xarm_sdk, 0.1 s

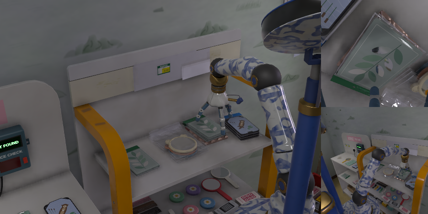R 573 -104 64, 0 -1 -100, -13 99 -1, 142, tips 0 -84 145, 73 42 145, -73 42 145. Base. Camera -607 900 950, 75 -46 -47, -53 -85 -2
arm.set_servo_cartesian([573.3, -104.2, 63.7, -179.2, 0.0, -172.4])
arm.set_gripper_position(850)
arm.move_thumb(0.0, -84.1, 145.3)
arm.move_index(73.5, 42.5, 145.1)
arm.move_middle(-73.3, 42.3, 145.3)
base.move(0.0, 0.0, 0.0)

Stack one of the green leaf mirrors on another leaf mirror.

arm.set_servo_cartesian([581.4, -86.6, 60.4, -179.2, 0.0, -155.9])
arm.move_thumb(0.0, -85.0, 145.3)
arm.move_index(73.2, 42.2, 144.7)
arm.move_middle(-72.8, 41.9, 144.9)
base.move(-0.1, -0.1, 0.0)
